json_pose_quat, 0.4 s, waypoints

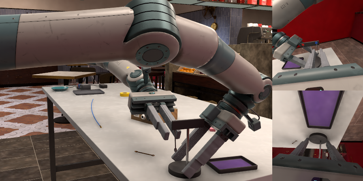R 620 -236 20, -66 10 -74, -15 -99 0, 79. L 595 -219 96, 2 -93 -37, -100 -2 0, 19. Camera 314 -841 304, 29 94 -15, 96 -29 0
{"right": {"position": [0.620, -0.236, 0.020], "rotation": [0.025, -0.931, 0.073, 0.357], "gripper": 0.079}, "left": {"position": [0.595, -0.219, 0.096], "rotation": [0.394, 0.590, -0.580, 0.400], "gripper": 0.019}}

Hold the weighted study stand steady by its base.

{"right": {"gripper": 0.064}, "left": {"position": [0.595, -0.210, 0.100], "rotation": [0.393, 0.590, -0.581, 0.400]}}
